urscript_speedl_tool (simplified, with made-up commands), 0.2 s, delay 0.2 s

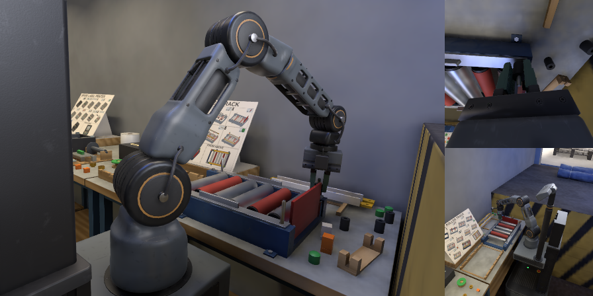R 281 208 696, 0 100 0, 93 1 -38, 20. Base. Camera 299, 1 17 99, 100 -6 0

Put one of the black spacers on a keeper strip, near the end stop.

speedl(in_tool([0.000, 0.000, 0.000, 0.00, 0.00, 0.00]), a=5)
rq_move(171)
set_base([0.000, 0.000, 0.00])
